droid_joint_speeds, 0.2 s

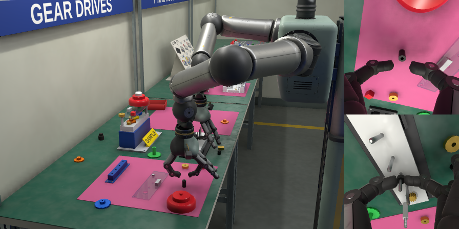R joints 98 4 -114 105 -67 1 28, 425 16 40, 3 -2 -100, -95 32 -3, 8, tips 0 -15 128, 23 82 143, 0 11 130, -23 88 141. L joints 105 67 -126 123 -68 -7 -19, 399 342 37, 1 0 -100, 95 31 0, 23, tips 0 21 129, 23 -103 129, 0 -19 130, -23 -102 129. Torso joints 718. Base. Camera 115 1469 642, 26 -91 -32, -96 -27 -1

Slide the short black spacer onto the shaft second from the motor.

[-0.04, -0.04, -0.10, -0.05, 0.10, -0.05, -0.01, 1.00, 0.000, 0.000, 0.000, 0.000, 0.000, 0.000, 0.000, 0.000, 0.000, 0.000, 0.000, 0.000, 0.00, 0.00, 0.00, 0.00, -0.01, 0.00, 0.00, 0.82, 0.000, 0.000, 0.000, 0.000, 0.000, 0.000, 0.000, 0.000, 0.000, 0.000, 0.000, 0.000, -0.002, 0.000, 0.000, 0.00]
